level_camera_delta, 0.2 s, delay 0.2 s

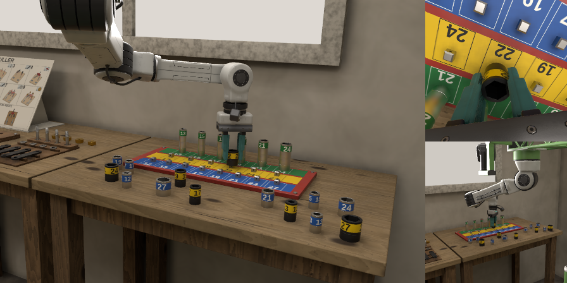R 71 318 1153, 0 100 0, -99 0 -13, 32. Base. Camera 356, 1 24 97, 100 -4 0

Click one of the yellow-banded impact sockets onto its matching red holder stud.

R500511500500500500468 B500500500
